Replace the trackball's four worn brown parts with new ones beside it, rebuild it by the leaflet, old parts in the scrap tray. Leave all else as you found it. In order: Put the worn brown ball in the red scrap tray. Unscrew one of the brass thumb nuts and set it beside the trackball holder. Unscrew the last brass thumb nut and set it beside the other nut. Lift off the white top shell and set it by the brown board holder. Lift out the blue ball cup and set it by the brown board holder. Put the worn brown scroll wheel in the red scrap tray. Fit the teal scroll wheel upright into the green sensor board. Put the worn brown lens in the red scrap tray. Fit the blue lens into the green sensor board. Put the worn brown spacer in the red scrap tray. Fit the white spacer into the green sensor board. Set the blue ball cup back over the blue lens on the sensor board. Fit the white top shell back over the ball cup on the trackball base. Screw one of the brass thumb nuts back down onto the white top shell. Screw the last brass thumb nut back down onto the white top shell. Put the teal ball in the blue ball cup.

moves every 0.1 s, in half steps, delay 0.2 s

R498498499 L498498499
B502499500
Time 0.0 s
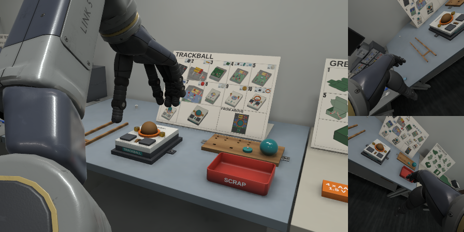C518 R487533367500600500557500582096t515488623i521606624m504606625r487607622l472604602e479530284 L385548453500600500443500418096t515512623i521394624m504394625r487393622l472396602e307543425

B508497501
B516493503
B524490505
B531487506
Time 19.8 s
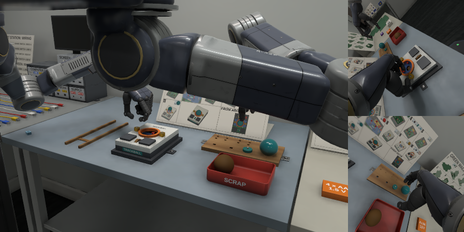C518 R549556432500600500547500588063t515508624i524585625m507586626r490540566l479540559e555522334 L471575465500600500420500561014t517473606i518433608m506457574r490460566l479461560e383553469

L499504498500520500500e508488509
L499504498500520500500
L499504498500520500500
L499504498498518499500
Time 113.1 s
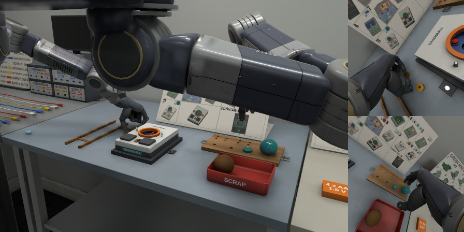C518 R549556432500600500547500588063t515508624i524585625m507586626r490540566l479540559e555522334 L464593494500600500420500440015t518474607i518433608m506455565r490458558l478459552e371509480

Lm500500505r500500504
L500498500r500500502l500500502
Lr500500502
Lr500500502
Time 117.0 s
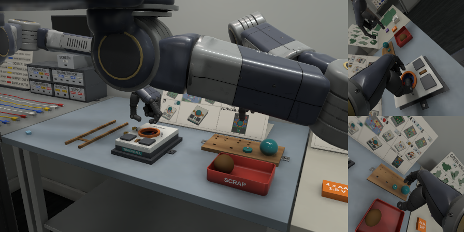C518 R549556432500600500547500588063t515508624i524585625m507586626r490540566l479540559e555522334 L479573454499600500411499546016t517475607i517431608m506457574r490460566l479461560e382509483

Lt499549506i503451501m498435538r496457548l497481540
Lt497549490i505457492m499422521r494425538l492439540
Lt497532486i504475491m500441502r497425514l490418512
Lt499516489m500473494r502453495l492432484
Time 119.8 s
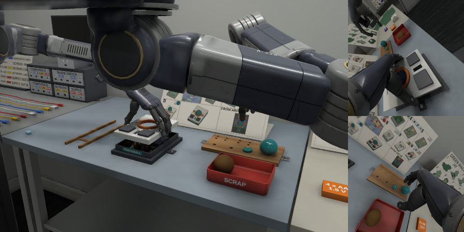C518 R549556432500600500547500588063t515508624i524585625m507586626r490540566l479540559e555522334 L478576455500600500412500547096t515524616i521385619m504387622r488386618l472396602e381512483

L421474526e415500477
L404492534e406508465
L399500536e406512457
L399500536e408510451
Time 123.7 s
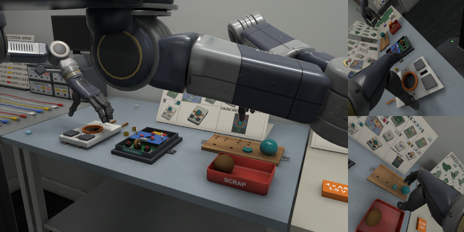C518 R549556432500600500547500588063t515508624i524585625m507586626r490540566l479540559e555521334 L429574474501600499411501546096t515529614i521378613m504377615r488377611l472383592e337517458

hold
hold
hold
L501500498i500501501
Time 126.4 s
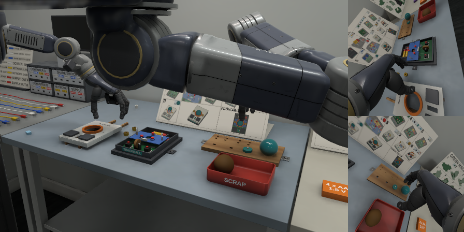C518 R549556432500600500547500588063t515508624i524585625m507586626r490540566l479540559e555521334 L449570469499600499401499488068t515494625i524411626m506411625r490460566l479461559e348499468

L544494486500460500500
L543494488500460500500
L543494488499462502500
L544494486499462502500
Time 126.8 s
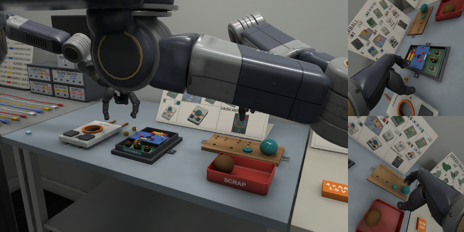C518 R549556432500600500547500588063t515508624i524585625m507586626r490540566l479540559e556521334 L459569466498600498408498460069t515495625i524411626m506411625r490460566l479461560e362497476

L544496486499460502500e595504524
L544496486500460500500
L543494488500462500500
L542496485499462502500
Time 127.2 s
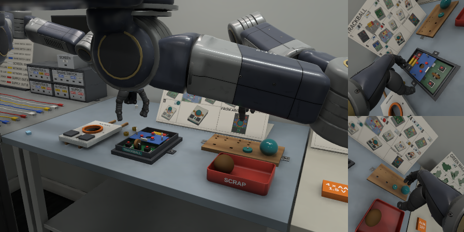C518 R549556432500600500547500588063t515508624i524585625m507586626r490540566l479540559e555521334 L469568463498600497424496435069t515495625i524411626m506411625r490460566l479461560e380499482

L538502486499466502500
L531516488499472502500e573508495
L521526494499480502500
L509528497500490500500
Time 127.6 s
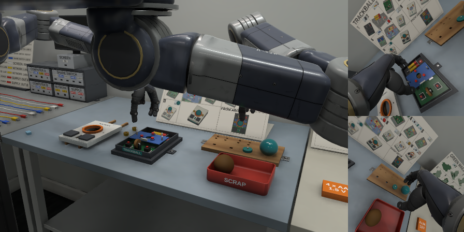C518 R549556432500600500547500588063t515508624i524585625m507586626r490540566l479540559e555521334 L479568460498600496447495415069t515495625i524411626m506411625r490460566l479461560e403502483

L501520498
L496510499
hold
L498500499
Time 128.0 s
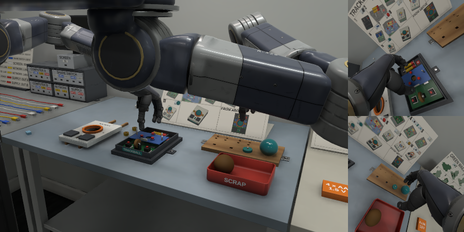C518 R549556432500600500547500588063t515508624i524585625m507586626r490540566l479540559e555522334 L481574459498600495453495412069t515495625i524411626m506411625r490460566l479461560e407505482

L498500499
hold
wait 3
L496510499
L496522499
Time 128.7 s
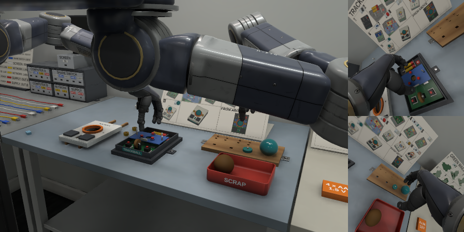C518 R549556432500600500547500588063t515508624i524585625m507586626r490540566l479540559e555522334 L481574459498600495453495412069t515495625i524411626m506411625r490460566l479461560e407505482

L496534499502500501500
L496542499e508522500
L496536499e508514500
L498522499
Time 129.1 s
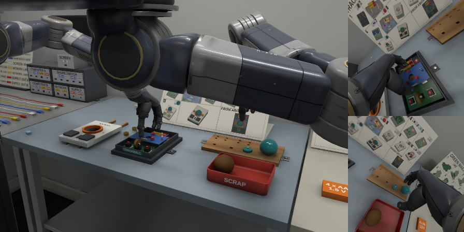C518 R549556432500600500547500588063t515508624i524585625m507586626r490540566l479540559e555521334 L481581459497600496453495412069t515495625i524411626m506411625r490460566l479461560e408509482

L498510499
hold
hold
Lt500498500i500503500m500504500
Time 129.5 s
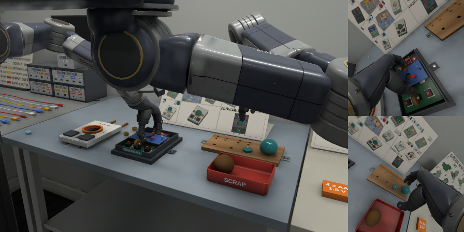C518 R549556432500600500547500588063t515508624i524585625m507586626r490540566l479540559e555521334 L481584459498600496453496412069t515495625i524411626m506411625r490460566l479461560e408510482

Lt500490500i500511500m500511500
hold
L498500499t500492500i500504500m501505500
Lt500499500i500499500m500501500
Lt501494499i500501499m500503499r500500498l500500498
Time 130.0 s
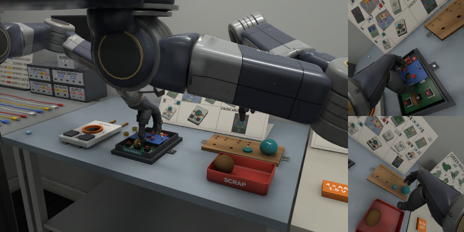C518 R549556432500600500547500588063t515508624i524585625m507586626r490540566l479540559e555521334 L481584459497600496453495412059t515491625i524418626m506418626r490460566l479461560e408510482

Lt501492500i499503500m500504499r500500497l501500497
Lt501491500i499504500m500505499
Lt500491500i500505500m500506499r500500497l501499497
Lr500500497
Ll500500498
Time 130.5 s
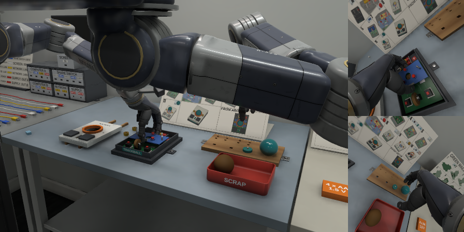C518 R549556432500600500547500588063t515508624i524585625m507586626r490540566l479540559e555521334 L481584459497600496453495412058t515491625i523417626m506418625r490460563l479461557e408510482

Lr500500497l500500498
L498498499
L498490499r500499497l500499498
L496478499
L496470499
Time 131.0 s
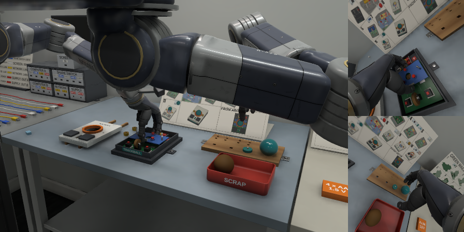C518 R549556432500600500547500588063t515508624i524585625m507586626r490540566l479540559e555521334 L481584459497600496453495412058t515491625i524418625m506418625r490460559l479460554e408510482

L498468499r499499499l500499498
L498466499
L495464503e492476500
L481458521r500499499e468470503
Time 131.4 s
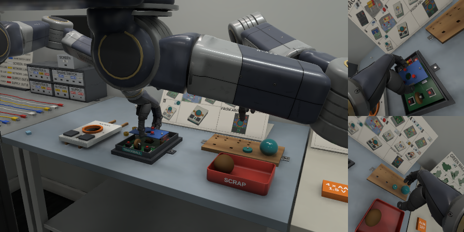C518 R549556432500600500547500588063t515508624i524585625m507586626r490540566l479540559e555521334 L481579459498600496453496412058t515491625i524418625m506418625r490459557l479459552e407507482

L466458542e440470505
L451472565e413480505
L440490582e400492499
L433498591e398492490
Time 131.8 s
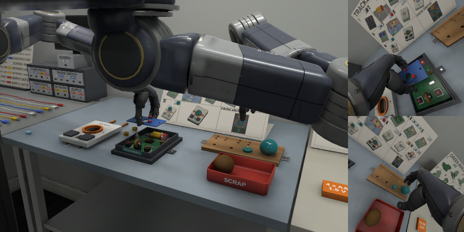C518 R549556432500600500547500588063t515508624i524585625m507586626r490540566l479540559e555521334 L477570466498600496453496412058t515491625i524418625m506418625r490458556l478458551e395501483

L433500591500498500500e402492485
L434498589e412496480
L436500589e417498477
L436506589e426502476
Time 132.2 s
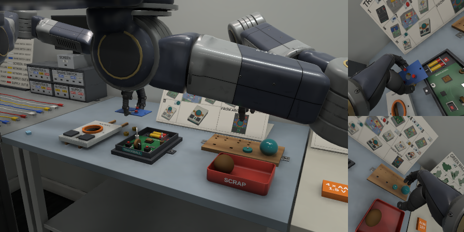C518 R549556432500600500547500588063t515508624i524585625m507586626r490540566l479540559e555521334 L465569483497600496453495412058t515491625i524418625m506418625r490458556l478458551e378499482

L437516585e440512478
L451540567e460526486
L468560545e485532495
L483552522
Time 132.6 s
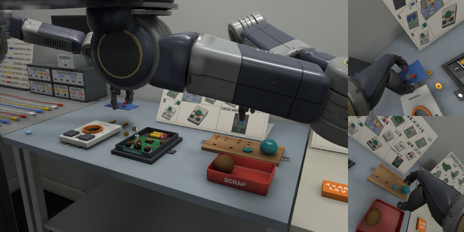C518 R549556432500600500547500588063t515508624i524585625m507586626r490540566l479540559e555521334 L450572505497600496454495411058t515491625i524418625m506418625r490458556l478458551e361502476

L494534507
L498516499
L499506498
hold
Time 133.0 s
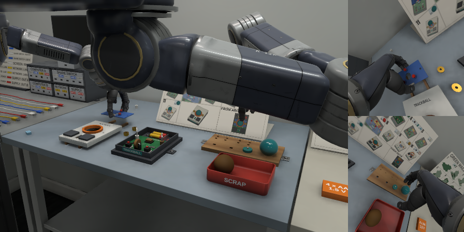C518 R549556432500600500547500588063t515508624i524585625m507586626r490540566l479540559e556522334 L446582509497600496454495412058t515491625i524418625m506418625r490458556l478458551e360507476

hold
hold
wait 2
L501506498501502498500
L500514500t501491499r500499499
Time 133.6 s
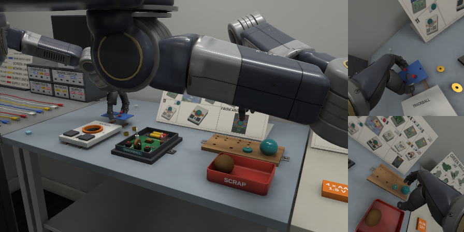C518 R549556432500600500547500588063t515508624i524585625m507586626r490540566l479540559e556522334 L446583509497600496454495411058t515491625i524418625m506418625r490458556l478458551e360507476

L500522500
L501524498502502499500t501493500i499503500m500504500r500499500
L501520498t500498500i500501500m500501500r500501500
L498514499t499501500i500499500m500499500
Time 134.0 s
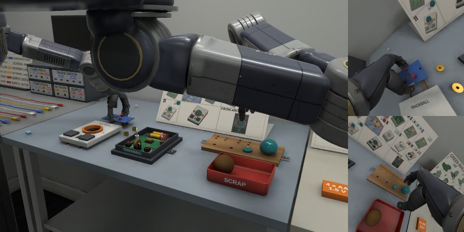C518 R549556432500600500547500588063t515508624i524585625m507586626r490540566l479540559e556522334 L447586510498600496453496412058t516491624i524418625m506418625r490457556l478458551e360509476

L498506499t500502500i500498500m500498500
Lt500503500i500496500m500496500
Lt500503500i500496500
Lt500502500i500496500m500496500r500501502l500501501
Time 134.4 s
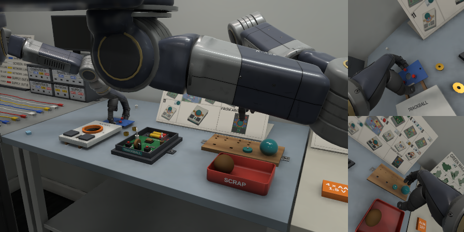C518 R549556432500600500547500588063t515508624i524585625m507586626r490540566l479540559e556522334 L447589510498600497452497412062t515493624i524416626m506416626r490458556l478458551e360512476

Lm500497500r500501506l500501503
Lr500501505l501502504
Ll500500504
Rt500498500i499503500m499495498 Lr500500502l500501502
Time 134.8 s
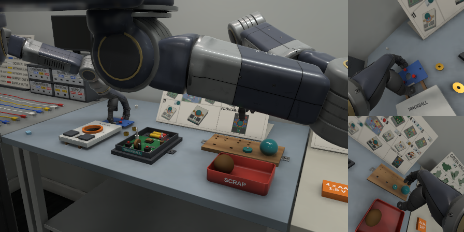C518 R549556432500600500547500588063t515508624i524585625m507586626r490540566l479540559e556522334 L447589510498600497452497412068t515495624i524412626m506412626r490459560l478460553e360512476

Rt500492501i496510501m498481489 Lr500500502l500500502
Rt500485500i493516500m499462470
Rt500483499i493516498m500465456 Lr500500502l500500502
Ri495510497m502479462 Lr500500502
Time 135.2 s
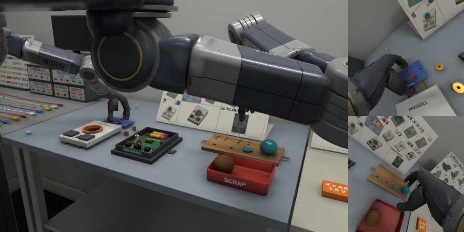C518 R549556432500600500547500588065t515503625i522592626m505572619r490540566l479540559e556522334 L447589510498600497452497412069t515495624i524412626m506411626r490459563l478460556e360512476

Lr500500502l500500502
Rt500498499m500499492 Lr500500502
Rm500500497 Ll501500501
hold
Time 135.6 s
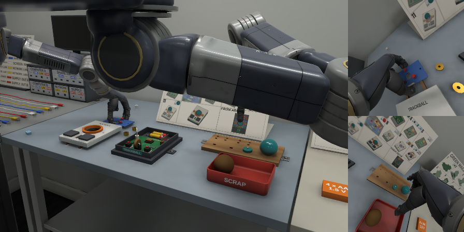C518 R549556432500600500547500588069t515489623i515602625m506544576r490540566l479540559e556522334 L447589510498600497452497412069t515495624i524412626m506411626r490459565l478460558e360512476

R496498499t500509501i499496500 L499498498l501501501
R487500500t500517502i499488501 L499488498
R472500502t500517501i500490500 L499474498e499476502
R448504507t500513500 L498450499
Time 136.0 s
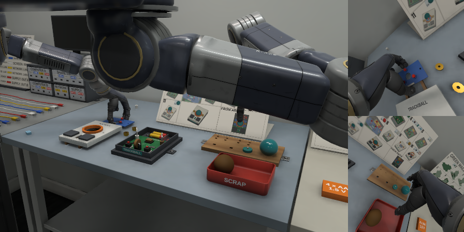C518 R548556432500600500547500588063t515493624i515598626m506544574r490540566l479540559e556522334 L447589510498600497452497412069t515495624i524412626m506411626r490460566l479461559e360512476

R426506511t500512500i500494499 L498428499
R406508514t500513500i500489500e515498567 L498410499
R397508515t500512500i500488500e516492584 L497400497
R395510514t500503500i500489500e512492600 L485402487e479458481
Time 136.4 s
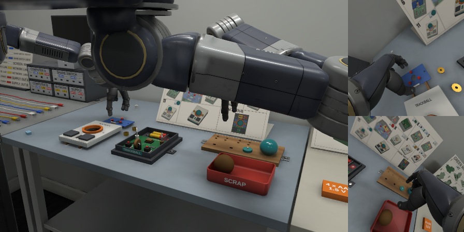C518 R536557435500600500547500588040t515511624i515588625m506544574r490540566l479540559e557522340 L447577510499600497452497412069t515495624i524412626m506411626r490460566l479461560e359505475

R397510515t500501500i500495500e505496614 L470410474e461482476
R395508516t500501500i500495500e494496625 L449430460e444512464
R395508516e481498634 L433454446501498498500e431516452
R395508516i500495500e465500636 L424476440e425506438
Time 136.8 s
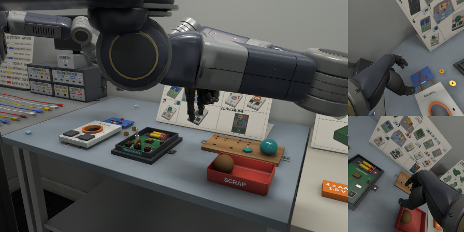C518 R510559439500600500547500588026t515518624i515575626m506544574r490540566l479540559e559520368 L441555505498600498452497412069t515495624i524412626m506411626r490460566l479461560e350497469

R395510514t501507499i501491499m500500498r500500498l500500498e451502636 L420492434502500499500e424502425
R395512514t501501500i500500499m500500501r500499500l500499500e438486630 L420500434e424506412
R400516514i499503500m500500501r500500501e431456619 L422502435e431510404
R417532513i499505500r500500501l500500501e437458592 L429504439500500500500e443514404
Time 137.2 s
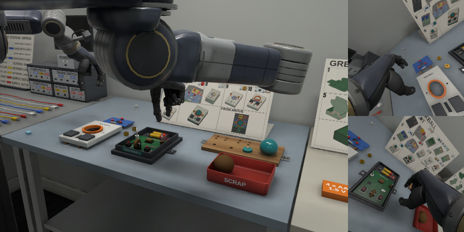C518 R488562443500600500547500588018t515523624i516568625m506543573r490540565l479539558e550519397 L424552492500600500453500412069t515495624i524412626m506411626r490460566l479461560e333498452

R441546509t500499500e449494560 L440508449e452516408
R470542503e473516527 L466516469500500500500e472516441
R490530497e494516507 L488520486500500500500
R501516498 L500514494
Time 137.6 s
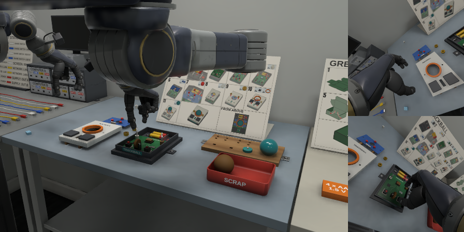C518 R474570446501600500547500588023t515521624i515573625m506544574r490540566l478539559e539515412 L411554481501600500453500412069t515495624i524412626m506411626r490460566l479461560e323502434

hold
R501500498
hold
hold
hold
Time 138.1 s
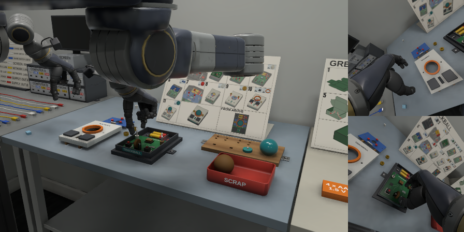C518 R474572446500600500547500588023t515521624i515573625m506544574r490540566l478539559e539517412 L410556481500600500453500412069t515495624i524412626m506411626r490460566l479461560e322503433

L501498498
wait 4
R501500496 L501498496
hold
hold
hold
R501510496
R499522496500502500500
R497536495
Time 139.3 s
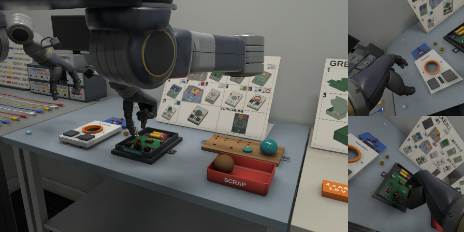C518 R474572445500600500547500588023t515521624i515573625m506544574r490540566l478539559e539517411 L410556481500600500453500412069t515495624i524412626m506411626r490460566l479461560e322503433

R497542495t499504500i500497500
R499536496t499511500i500489500
R501524498t500504500i501497500m500500499e500504500
R501512498t500501500i500499500m499500500
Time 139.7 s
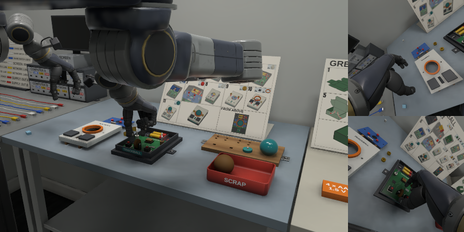C518 R474580445500600500548500588020t515523624i515572625m506544574r490540566l478539559e538522411 L410556481500600500453500412069t515495624i524412626m506411626r490460566l479461560e322503433

Rt501500500i500499500
Rt500506499i500493499m500500499r500500499
Rt501510498i501489498m501500497r500500497l501500497
Rt500501500i500499500m501500500r501500500l501500500
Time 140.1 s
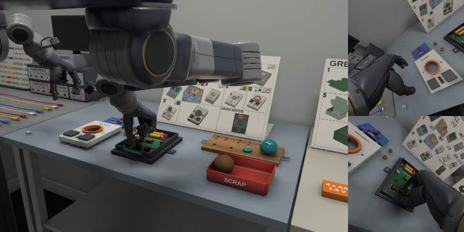C518 R473583445500600500548500588014t515526624i515568625m506543574r490540566l478539559e538522412 L410556481500600500453500412069t515495624i524412626m506411626r490460566l479461560e322503433

Rt500504499i500496499r500501500
R501498498t501509498i501492498m500500498r500501498l500500499
R501488498t501511497i501489497r500500497
R501476498r500500497
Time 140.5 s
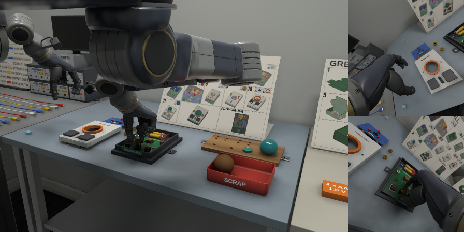C518 R473583445500600500548500588013t515527624i515567625m507543573r491540565l479539559e538522412 L410556481500600500453500412069t515495624i524412626m506411626r490460566l479461560e322503433

R503464497t501511497i502489497m500500497r500500497l501501498
R506452495m500500497l501501498
R520438489m500500497r500500497l501501498e524464484
R539432480m500500497r500500497l500500498
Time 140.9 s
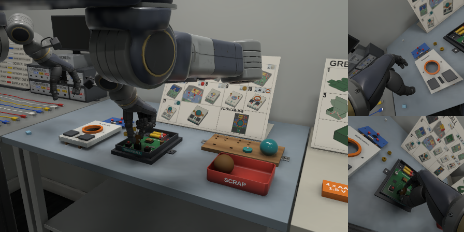C518 R474577445500600500548500588011t515529624i515566625m507544569r490541561l479540556e538519411 L410556481500600500453500412069t515495624i524412626m506411626r490460566l479461560e322503433

R562448467 L503498497
R582472458m500500497r500501497l500500498 L503498497
R593490455e576484372
R594496453e567486353
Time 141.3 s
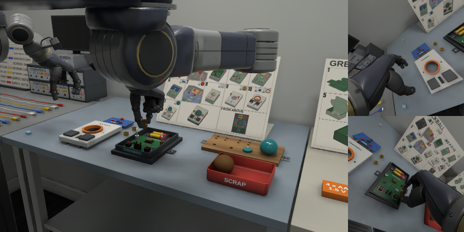C518 R482566441500600500548500588011t515529624i516566625m507544566r490541559l479540554e546513403 L410556481500600500453500412069t515495624i524412626m506411626r490460566l479461560e322503433

R594498453m500501498r499501499l500501499e551488338
R592500452e532490326
R594500453e509490319
R594500453e483488321
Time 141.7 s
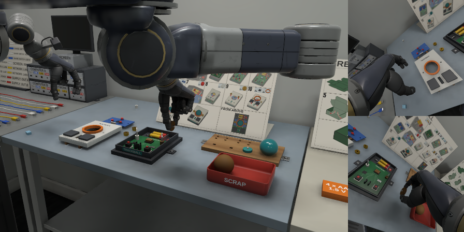C518 R502564431500600500548500588011t515529624i516566625m507544564r490542557l479541552e560510372 L411556481500600500453500412069t515495624i524412626m506411626r490460566l479461560e322503433

R594500453e463488332
R594500453e447484348
R593500455e439482369
R590506456e439488396
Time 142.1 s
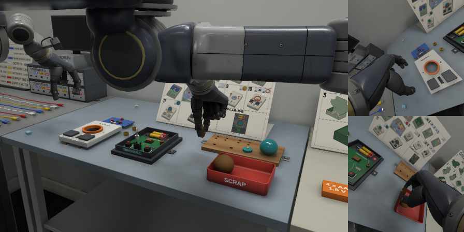C518 R524565420500600500547500588011t515529624i516566625m507545563r490542556l478541552e553507326 L411556481500600500453500412069t515495624i524412626m506411626r490460566l479461560e322503433

R574526464e454506432
R552542472e470516460
R527542485
R510528495
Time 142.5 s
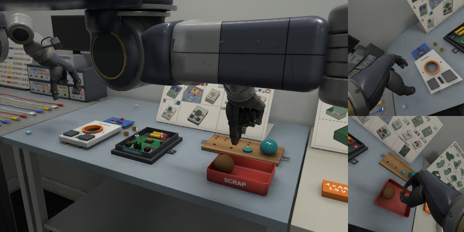C518 R541567412500600500548500588011t515529624i516566625m507545563r490542556l478541552e544506312 L411556481500600500453500412069t515495624i524412626m506411626r490460566l479461560e323503434

R501514498
hold
R499500498
hold
